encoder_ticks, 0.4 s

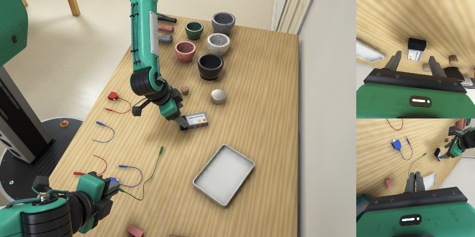R joints 74 45 -73 78 -65 71 -154, 690 -203 959, 1 68 -73, 0 73 68, 5. L joints 97 19 -120 85 68 -72 112, 715 146 861, 40 32 -86, -62 79 0, 74. Torso joints 612. Camera 943 -374 1579, -26 55 -79, 91 42 0
2892,2560,1220,2938,1314,2861,298,5,3151,2263,680,3011,2825,1232,3325,74,612

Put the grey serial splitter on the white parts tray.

2892,2560,1220,2938,1314,2861,298,0,3142,2261,679,3007,2819,1235,3328,68,612
